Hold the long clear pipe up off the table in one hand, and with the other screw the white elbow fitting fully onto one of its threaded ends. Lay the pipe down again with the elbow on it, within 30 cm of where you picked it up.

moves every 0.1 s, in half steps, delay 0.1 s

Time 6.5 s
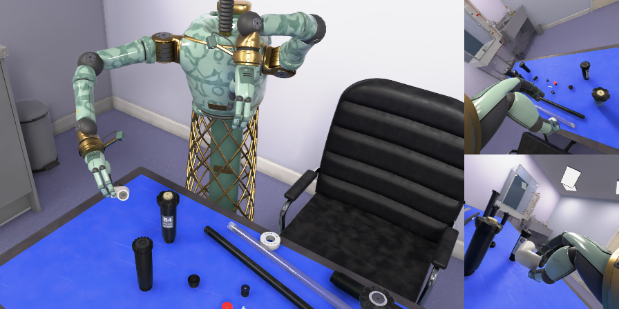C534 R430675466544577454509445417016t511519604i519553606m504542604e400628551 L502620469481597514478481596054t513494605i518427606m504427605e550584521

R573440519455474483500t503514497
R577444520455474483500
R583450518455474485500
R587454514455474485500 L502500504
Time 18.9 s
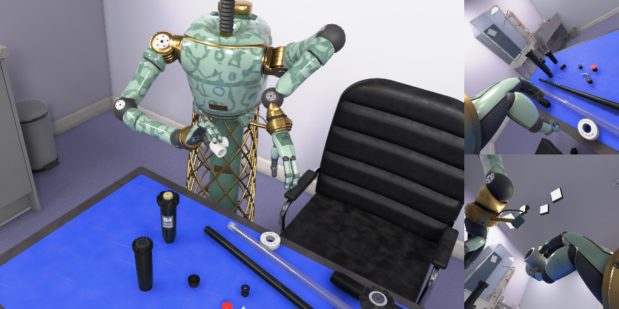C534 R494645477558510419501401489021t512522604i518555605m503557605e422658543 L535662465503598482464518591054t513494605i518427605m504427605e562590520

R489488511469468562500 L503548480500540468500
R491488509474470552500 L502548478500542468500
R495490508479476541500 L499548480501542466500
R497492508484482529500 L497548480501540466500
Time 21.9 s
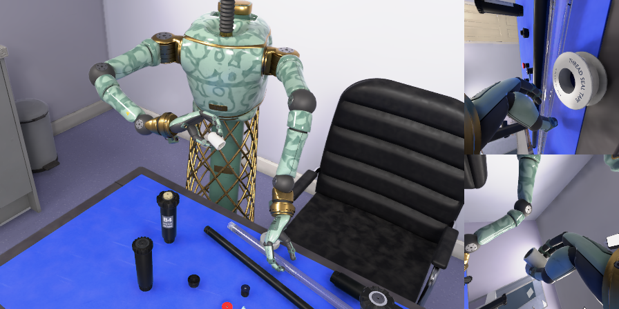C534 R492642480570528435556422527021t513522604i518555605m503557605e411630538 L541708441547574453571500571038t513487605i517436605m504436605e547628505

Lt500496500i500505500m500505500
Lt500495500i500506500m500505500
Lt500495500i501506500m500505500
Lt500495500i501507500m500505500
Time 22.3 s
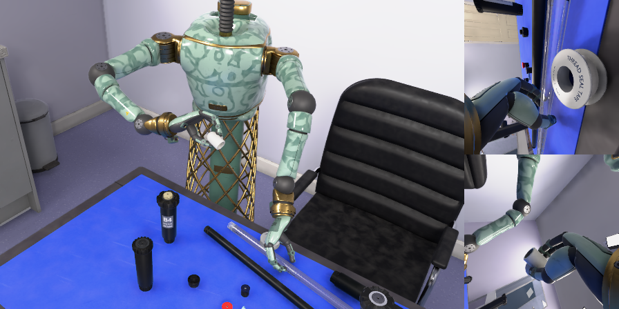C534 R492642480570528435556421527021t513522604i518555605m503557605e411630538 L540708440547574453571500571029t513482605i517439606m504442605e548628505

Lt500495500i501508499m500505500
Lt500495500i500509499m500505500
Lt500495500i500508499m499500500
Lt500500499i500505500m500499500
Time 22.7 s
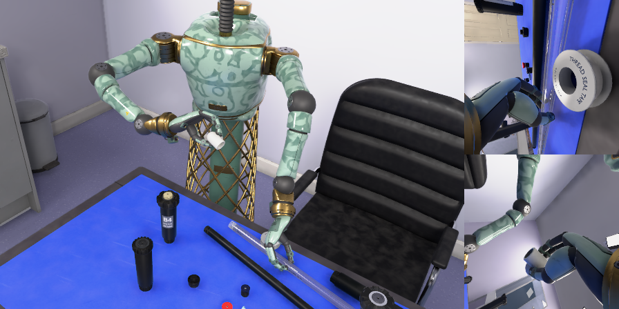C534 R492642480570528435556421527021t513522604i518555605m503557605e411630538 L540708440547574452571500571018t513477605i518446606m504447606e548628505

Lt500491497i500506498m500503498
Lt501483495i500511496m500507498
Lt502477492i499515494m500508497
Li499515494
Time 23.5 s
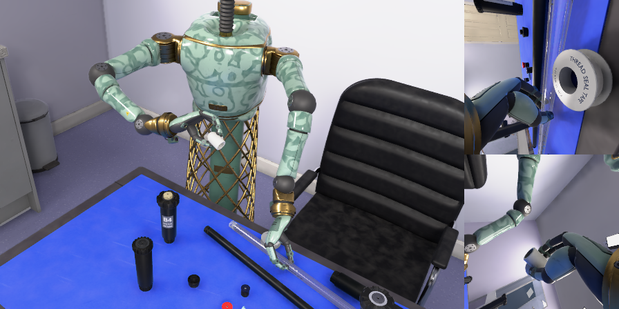C534 R492642480570528435556421527021t513522604i518555605m503557605e411630538 L541707440548573452571500571015t513475604i517447606m504448605e547627505

L502428502483502483500t502484495m500506498
L504424500481502483500t502481494i499513496
L504424500481504483500t502479493i499514495m500506498
L500424498483504485500t502478492i499515494m500506497
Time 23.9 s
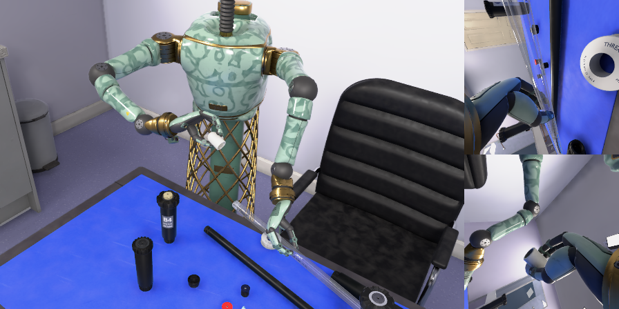C534 R492642480570528435556421527021t513522604i518555605m503557605e411630538 L542693440555561443571500570014t513475604i518447605m503449605e546616505

L498424496489502489500t502479492
L496424494494500496500i498516494m501506497
L492424493e497454516
L490428495500498502500e497458518
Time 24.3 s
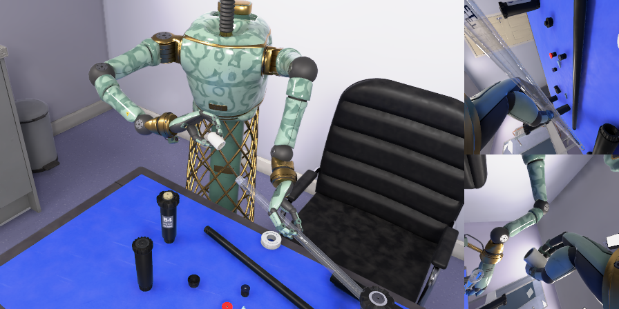C534 R492642480570528435556421527021t513522604i518555605m503557605e411630538 L541676438558552437573501568013t514474604i519447606m503451604e545604508

L490434495502498502500
L492448497502498502500
L494464500
L496482500
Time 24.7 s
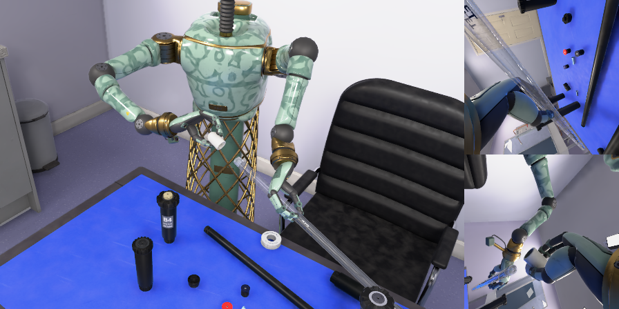C534 R492642480570528435556421527021t513522604i518555605m503557605e411630538 L540662437558554439572501569013t514474604i518447606m503451604e544595513

Lt500480492m500504498
hold
hold
hold
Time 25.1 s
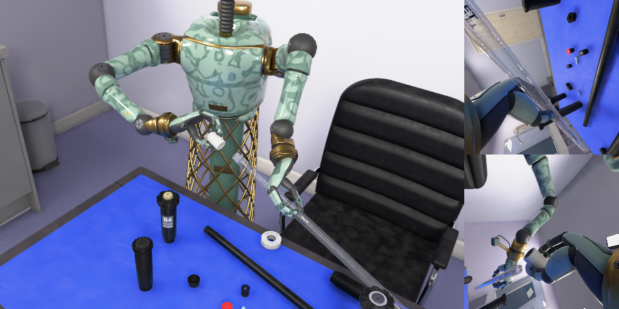C534 R492642480570528435556421527021t513522604i518555605m503557605e411630538 L539660436558554439572501569013t514474604i517447606m503451604e543593513

hold
L500498506
hold
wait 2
R512504501500498498500 Lt499480493m501504499
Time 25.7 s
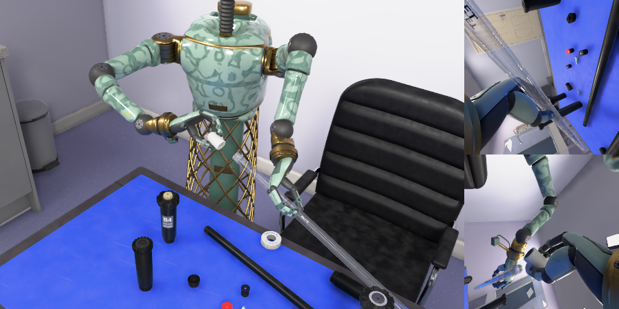C534 R492642480570528435556421527021t513522604i518555605m503557605e411630538 L539660436558554439572501569013t514474604i517447606m503451604e544593514

R522510496498498496500
R529512490496498496500
R529512488
R523510490
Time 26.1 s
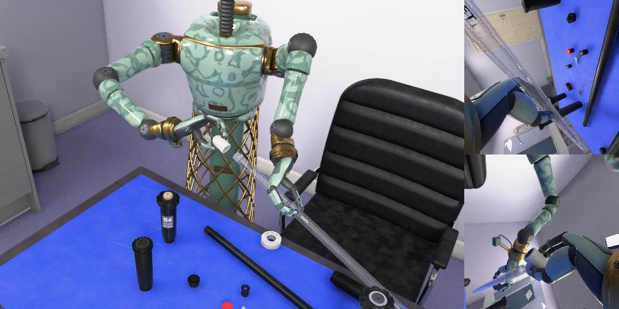C534 R496644478572525435554421528021t513522604i518555605m503557605e415633535 L539660436558554439572501569013t513475604i517447606m503450605e544593514

R517506493
R508502499
hold
R498498504
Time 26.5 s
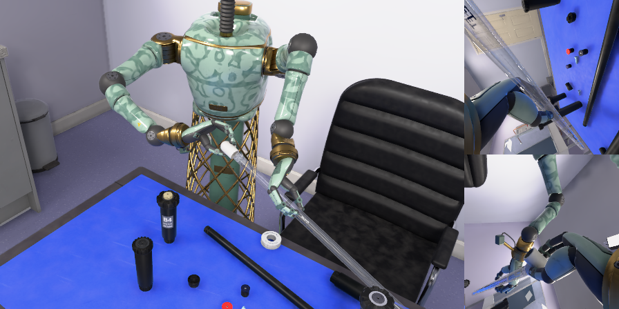C534 R500645475572525436553421529021t513522604i518555605m503557605e419634532 L539660436558554439572501569013t512475604i517447606m503450605e544593514

hold
hold
Rt501513497i499490497
hold
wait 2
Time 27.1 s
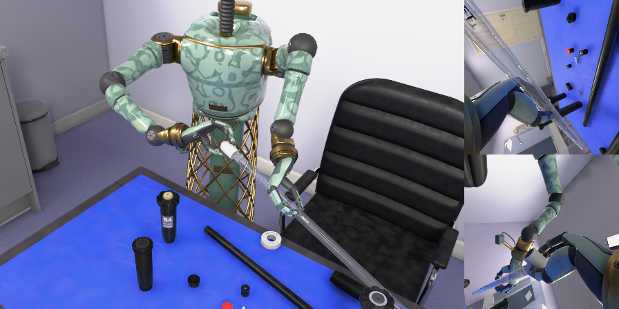C534 R500645475572525435554421529021t512522604i518555605m503557605e419634532 L539660436558554439572501569013t512475604i517447606m503450605e544593514

hold
R498498504
hold
R498500504
hold
R502500506509504489500
R506498506526514474500
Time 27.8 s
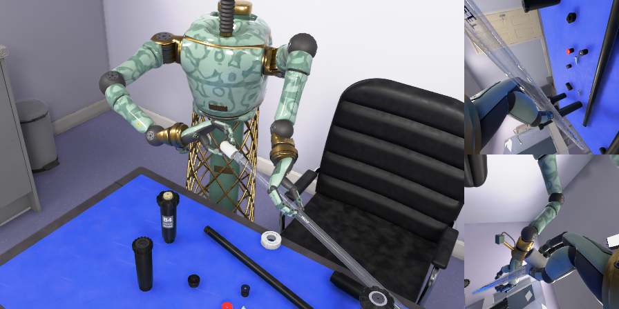C534 R500645475572525435553420528021t512522604i518555605m503557605e419634532 L539660436558554439572501569013t512475604i517447606m503450605e544593514

R508498505545522459500e507570521
R506496502556524446500e516588529
R502498502550520452500
R500500502530512470500
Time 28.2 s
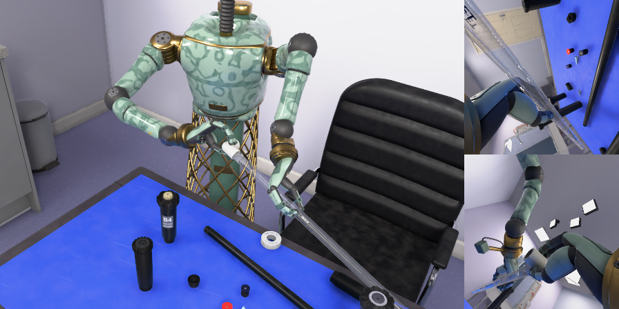C534 R501645475570524433524403491021t512522604i518555605m503557605e420648537 L539660436558554439572501569013t512475604i517447606m503450605e544593513

R502500502504502496500 Lt502479492i499517493m500504498
R500502504478492520500
R500502504461486535500
R500502504455482543500
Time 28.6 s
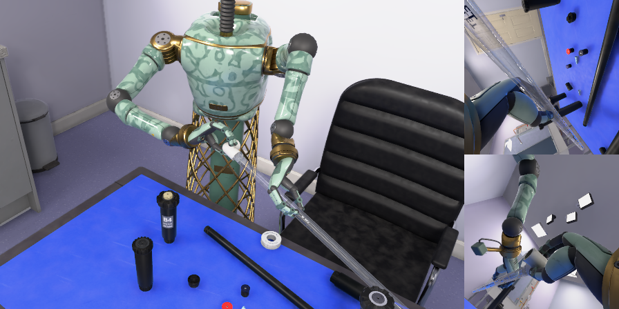C534 R502645475570524433527404494021t512522604i518555605m503557605e421650538 L539660436558554439572501569013t513475604i517447605m503450605e544593513

R500500504457482541500
R498500502463484535500
R500500500474490526500
R502502500
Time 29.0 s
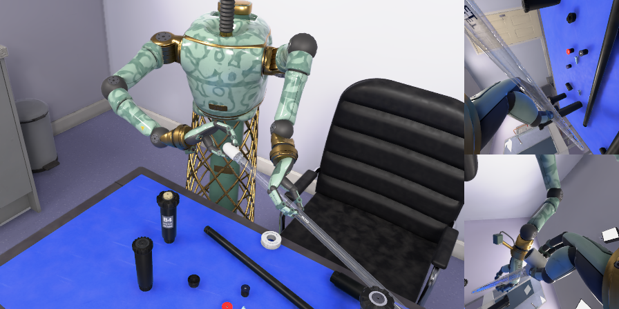C534 R502646474571525434552418526021t512522604i518555605m503557605e420637532 L539660436558554439572501569013t513475604i517447605m503450605e544593513

R504502500498498502500
R504502498
Rt503513497m500497499
R502500502
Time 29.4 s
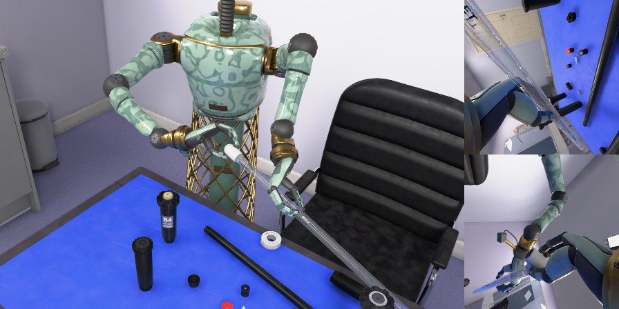C534 R503647473572525435554421529021t512522604i518555605m503557604e422635531 L539660436558554439572502569013t513475604i516447605m503450605e544593513

hold
hold
R500498504511506491500
R502498504524510478500e503536508
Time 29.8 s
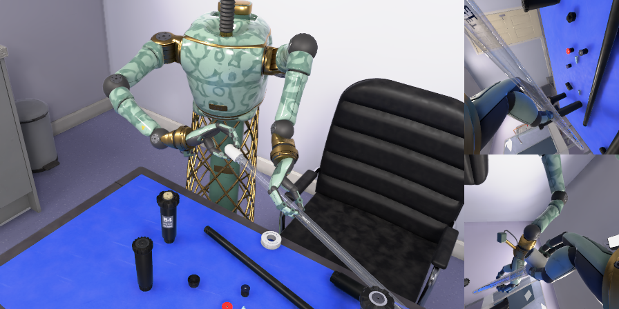C534 R503646473571525434553420528021t513522604i518555605m503557604e422635531 L539660436558554439572501569013t513475604i516447605m503450605e544593513

R502498504535514466500
R502496504545520455500
R502494504558526444500
R502492504567528435500e541600545
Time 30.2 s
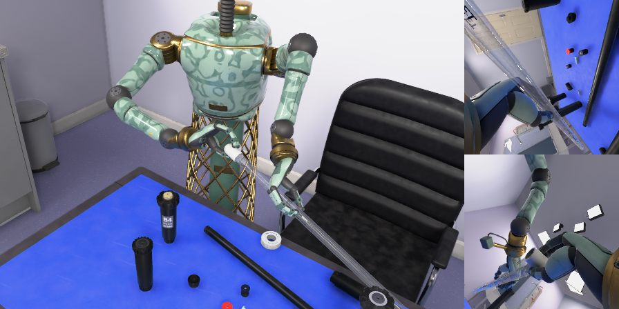C534 R503646473570524433529404495020t513523604i518554605m503557604e422646535 L539660436558555439572501569013t512475604i516447605m503450605e544593513

R500492504567526433500e549582540
R498492502565526437500
R498494498567528437500
R498496498571530433500
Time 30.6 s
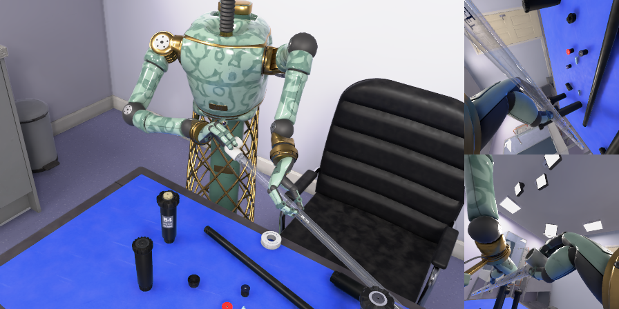C534 R503644473568524431476418448020t513523604i518553605m503557604e431663542 L539660436558555439572502569013t513475604i516447605m503450605e544593513

R496498500573528431500e570518497
R496498500573528431500
R494498500573530431500 L500498504496500498500
R494500498573530431500
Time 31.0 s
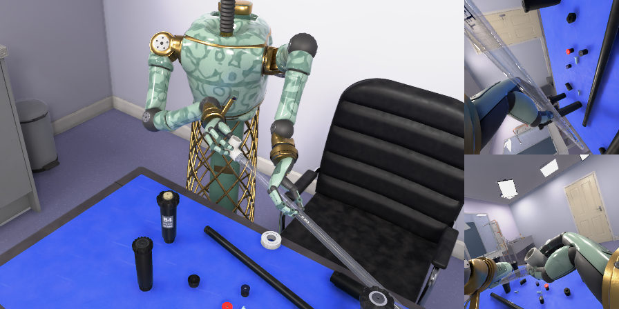C534 R503644472566528430433480428020t513523604i518553605m503557604e445666542 L539660436558555439572501569013t512475604i516447605m503450605e543593513

R494502498573530431500e557462466 Lt501479492m501503499
R492502499573530431500e526442452
R490502499573530431500t501512497i499493498e512438453 L496498504
R492502499573530431500e503440460
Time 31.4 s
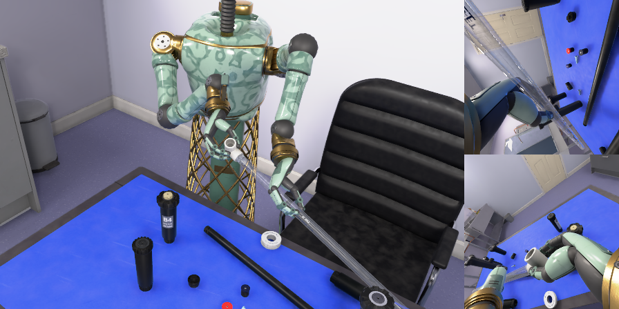C534 R502644471567531432429554455020t513523604i518553605m503557604e457659535 L539660436558554439572502570013t512475604i517447605m504450605e543593513

R494504502573530431500e493444465
R496504504573530431500e484452473
R496504506573530431500e476460478
R498506506573530431500
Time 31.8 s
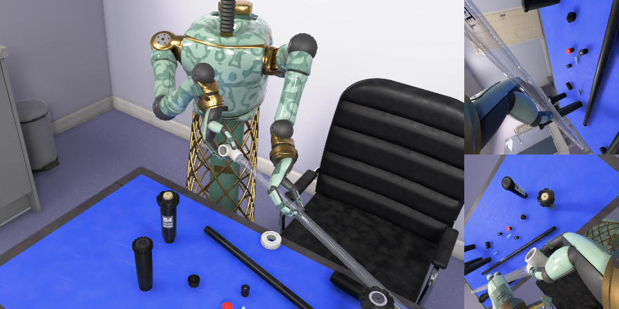C534 R501645471568532434466593511020t512523604i517553605m503558604e456648528 L539660436558554439572502570013t512475604i517447605m504450605e543593513

R498506506573530431500
R498504506573530429500
R499504508573530429500
R501504510573530431500e460504505
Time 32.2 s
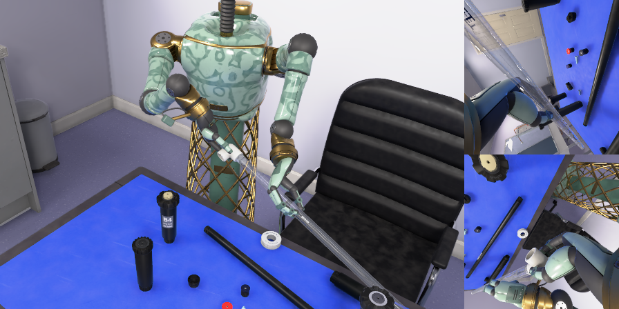C534 R501647471570531436523575562020t512523604i517553605m503558604e447643525 L539660436558554439572502570013t512475604i517447605m504450605e543593513

R501504510573530431500e457512511
R501502510571530429500e463522515
R501500510571530429500e468530522
R503498510573530429500e472534524
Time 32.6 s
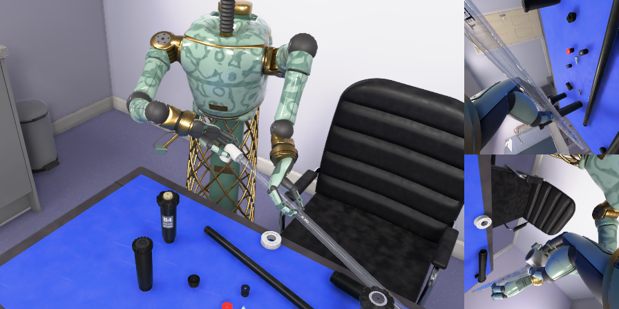C534 R502647472572528436564510576020t513523604i517553605m503558604e438646528 L539660436558554439572502570013t512475604i517447605m504450605e544593513

R503498510573528429500e474536528
R503496508571528431500e484542533
R501496508565528439500e499548536
R501496508556524446500e511548535
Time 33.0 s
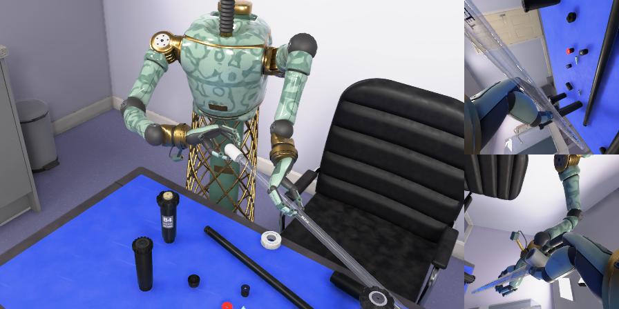C534 R503647473572526435564439546020t513523604i517553605m503558604e431655535 L539660436558554439572502570013t512475604i517447605m504450605e544593513

R500494506541518459500
R500496504530512470500
R500496504517506481500
hold
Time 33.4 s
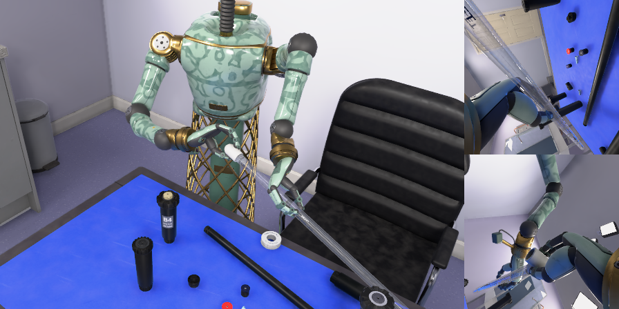C534 R503647473571525434546413517020t513523604i517553605m503558604e433664542 L539660436558554439572502570013t512475604i517447605m504450605e543593513

Rt500512497m500495499
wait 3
R498498506t500508498i500495499m500497499
R496498506t500502500i500499500m500499500
R496498506t500499500i500501500m500501500 Lt502480493m500504499
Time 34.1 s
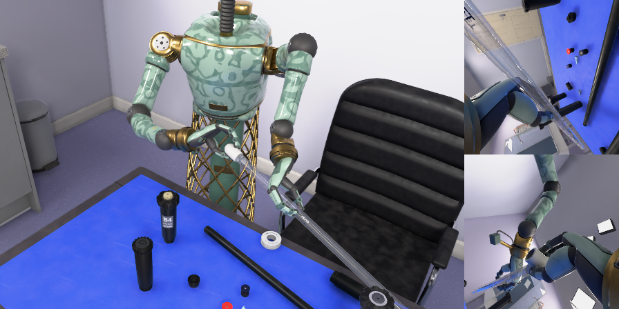C534 R503646473571524434545412516020t512523604i517554605m503557605e434664543 L539660436558554439572502570013t512475604i517447605m504450605e543593513

Rt500498500i500502500m500503500
R496498506t500497500i500504500m500504500
R495498508t500496500i500507500m500506500
R493496510t501488500i500514500m500511501
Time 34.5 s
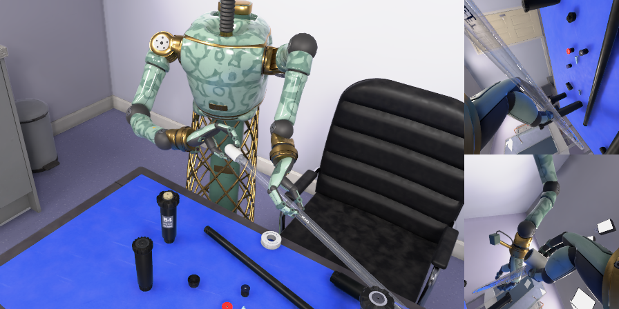C534 R503646474571524434545412516027t512519605i518557606m503561605e433664543 L539660436558554439572502570013t512475604i517447605m503450605e544593513

R491494513t501490500i500511500m500507500
R485494517
R481492519498500502500t500498500m501501500
R481492519489496511500 L498498504500500500500
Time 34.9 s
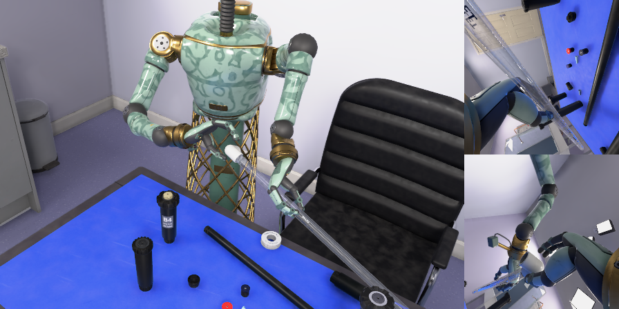C534 R501645476571524434545412516047t513509605i518569606m503569605e431665545 L539660436558554439572502569013t512475604i516447605m503450605e544593513

R483496517476490522500
R487498511461484535500
R490500505448480546500
R492502501437474560500 L500500504
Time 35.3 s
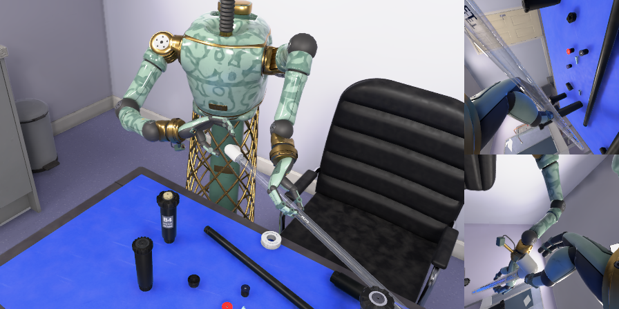C534 R497645478571525435560430539047t513509605i518569606m504569605e425660543 L539660436558554439572502569013t512475604i516447605m503450605e544593513

R494504502429470569500 L500502504
R494502500427470571500 L500502504500500500500
R496500500427470571500 L500502506
R496500502427470571500 L500502506
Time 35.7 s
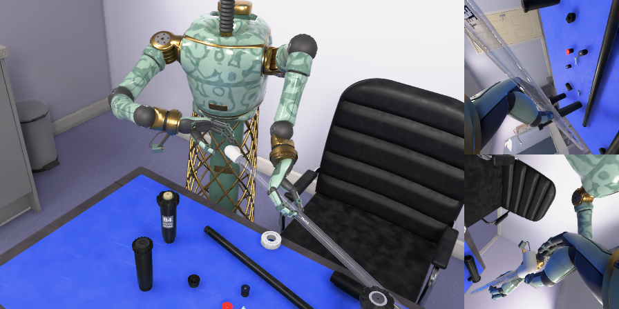C534 R496646477572528437567496574047t513509605i518569606m504569605e424647534 L539661436558555439572502569013t512475604i516447605m503450605e544594513

R496500500427468571500 L500502504500498500500
R496498500426468573500 L500504504
R496498500424468573500 L500504506500500500500
R498498500427468571500 L500504506
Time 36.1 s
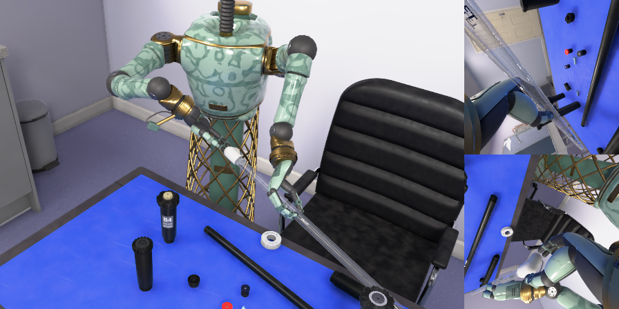C534 R495646477571532437529568567047t513509605i518569606m504569605e425631528 L539662436558555440571502570013t512475604i516447605m503450605e543594513

R500498502427468569500e517460489 L500506506500500500500
R500498502427468571500 L500506504
R500498502427468571500 L498504504502500500500
R500498504427466569500 L498504504
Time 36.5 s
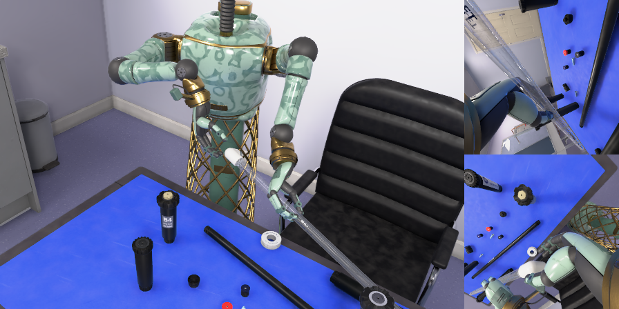C534 R496645476568535435470594519047t513509605i518569606m504569605e428621526 L539664437558556440571502570013t512475604i516447605m503450605e544595512

R500498504427466569500 L500504506
R502500504425466569500 L498504506500498500500
R504500506425466571500e520488495 L498504504
R504500506425466571500 L500504504500500500500
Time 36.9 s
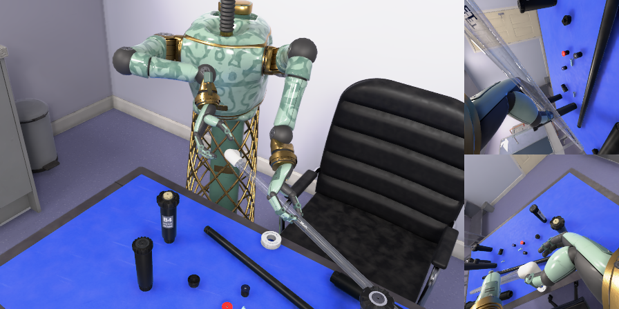C534 R496645476567534434430558459047t513509605i518569606m504569605e432613526 L539665437558557441571501571013t512475604i516447605m503450605e544596512

R504500506425466569500 L500504504
R504502506427466569500 L498504506500500500500
R501502508427466569500 L498504506
R501502508425464569500
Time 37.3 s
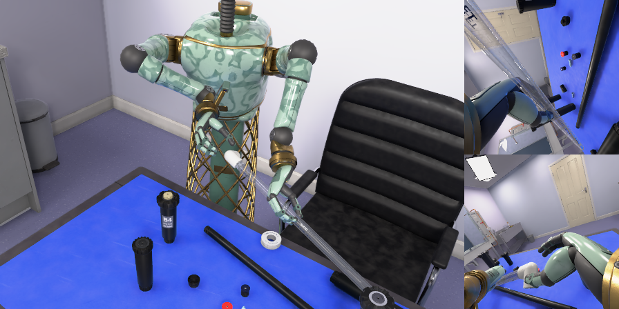C534 R497646477566532432433485427047t513509605i518569606m504569605e437611525 L539666437557557442571501571013t512475604i516447605m503450605e544597512

R501504508425464569500 L500500504
R501506508425464569500 L500500504500500500500
R502506506425464569500
R500506506425466569500
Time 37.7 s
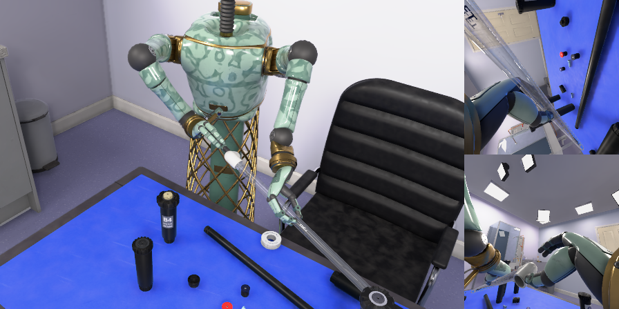C534 R498647478568529433479420444047t513509605i518569606m504569605e442610524 L539667437557558442571501571013t512475604i516447605m503450605e544597511

R498504506427466567500
R498504506435468559500 L498498504
R498504506444474550500
R496502506457480539500
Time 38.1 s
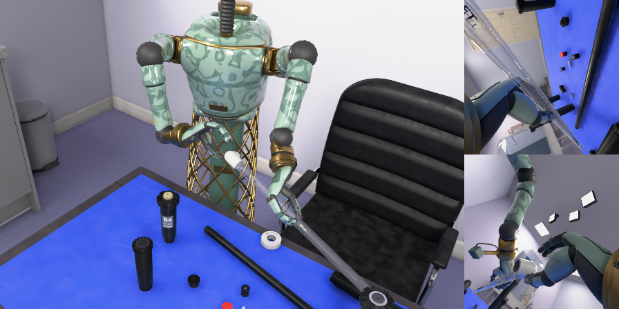C534 R498648478571528435532405493047t513509605i518569606m504569605e448608524 L539667437557558442571501571013t512475604i516447605m503450605e544597511

R496502504470486528500
R498500504485494515500
hold
R500500504500500500500
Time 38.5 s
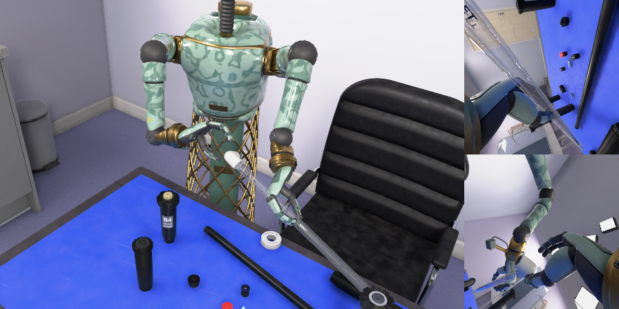C534 R497648479571529436548413514047t513509605i518569606m504569605e450607524 L539667437557558442571501571013t512475604i516447605m503450605e544597511

hold
hold
R506502496498500504500t500505500i500496500m500496500
R513506489493500508500i500495500m500495500
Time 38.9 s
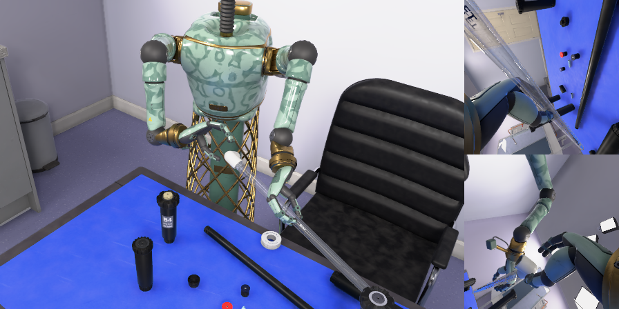C534 R498649478571529436548413514047t513509605i518569606m504569605e450607524 L539667437557558442571501571013t512475604i516447605m503450605e544597511

R517508485493498510500t500505500i500495500m500495500e498518494
R519510485493498510500t500505500i500495500m500495500e490522493
R515508489493500508500i500494500m500495500
R511506493495500508500t500504500i500494500m500495500
